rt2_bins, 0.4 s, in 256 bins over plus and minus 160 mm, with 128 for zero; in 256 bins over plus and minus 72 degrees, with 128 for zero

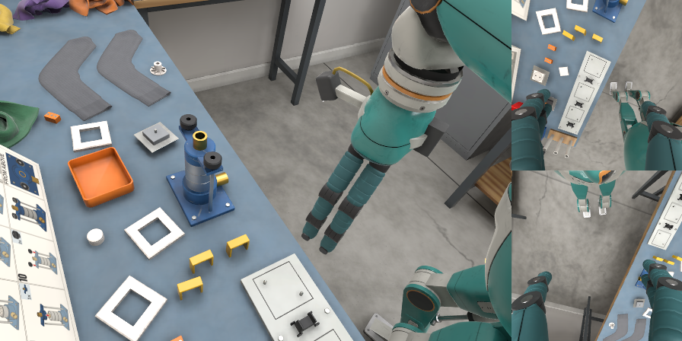R 371 1 401, 0 0 -100, 0 100 0, 126, tips 0 -75 146, 12 74 147, -12 74 147. L 345 360 313, 0 0 -100, 0 -100 0, 126, tips 0 75 145, 12 -74 147, -12 -74 147. Base. Camera 302 652 629, 35 -56 -75, -76 -64 12

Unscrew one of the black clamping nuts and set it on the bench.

0 128 128 128 128 128 128 0 128 128 128 128 128 128 128 128 128 128 128 128 128 128 128 0 128 128 128 128 128 128 128 128 128 139 119 131
